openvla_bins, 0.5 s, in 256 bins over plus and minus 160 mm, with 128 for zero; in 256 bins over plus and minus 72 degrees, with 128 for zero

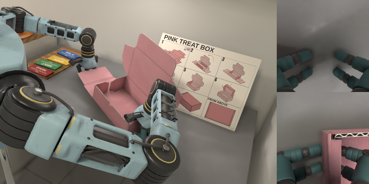R -15 157 928, -43 72 55, -54 -69 48, 7, tips 19 -8 104, 19 15 111, -19 15 110, -19 -8 104. L -244 -55 1213, -11 83 54, -60 -49 63, 38, tips 19 28 112, 19 -27 111, -19 -27 112, -19 27 112. Base. Camera 633, 11 -83 -54

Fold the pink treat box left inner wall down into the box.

133 128 124 102 138 101 20 128 128 128 128 127 128 128 128 128 128 128 128 128 128 128 128 128 128 87 128 128 128 128 128 128 128 128 128 128 128 128 128 128 128
